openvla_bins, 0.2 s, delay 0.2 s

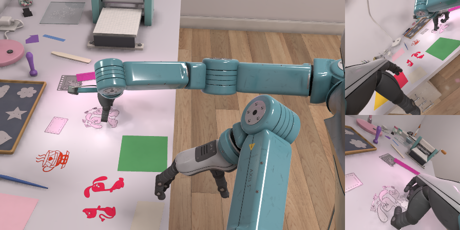R -186 -10 1099, -14 76 64, -1 -65 76, 30, tips 16 16 107, 16 78 107, 6 44 75. L 40 143 742, -3 76 65, 100 5 -1, 96, tips 15 12 123, 21 -106 124, 4 -106 125. Camera 722, 3 -76 -65

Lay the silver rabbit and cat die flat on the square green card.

128 131 130 128 128 128 80 128 128 128 128 128 128 128 128 128 128 128 128 128 128 128 255 128 128 128 128 128 128 128 128 128
